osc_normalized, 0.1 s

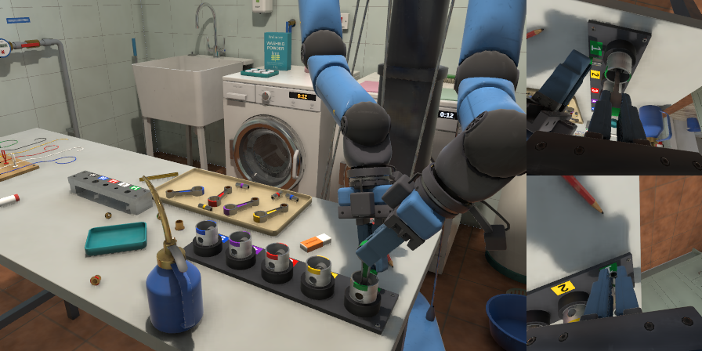R 495 215 47, 30 32 -90, -14 95 29, 11. L 553 231 108, 9 -57 -82, 99 16 0, 14. Base. Camera 1036 437 441, -70 -59 -40, -64 77 0

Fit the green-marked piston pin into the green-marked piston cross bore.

[0.016, 0.001, 0.002, 0.049, 0.006, 0.000, 1.00, 0.000, 0.000, 0.000, 0.000, 0.000, 0.000, 1.00, 0.000, 0.000, 0.000]
